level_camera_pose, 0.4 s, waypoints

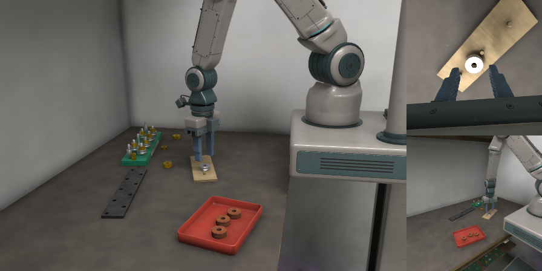R -8 394 1041, 1 100 0, 61 -1 79, 44. Base. Camera 1252, -1 31 95, 100 3 0
R498599510501600500561499579044 B500500500

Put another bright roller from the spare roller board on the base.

R498607510501600500563500577044
